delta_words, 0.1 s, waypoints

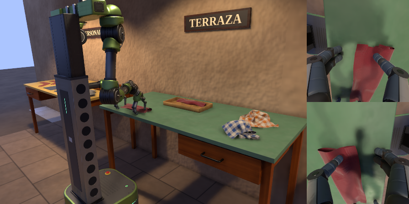R -123 531 1715, 9 99 10, -72 13 -68, 74, tips 0 -45 145, 12 47 147, -12 46 147. L -299 530 1885, 9 99 11, 64 -14 75, 73, tips 0 46 145, 12 -45 146, -12 -45 146. Base. Camera 1355, -1 26 96, 100 4 0

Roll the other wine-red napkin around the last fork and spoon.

R up 14 tipaway 0 close 2t500500500i500498500m500498500 L up 18 cw 1 open 1t500500500i500499500m500501501 B500500500
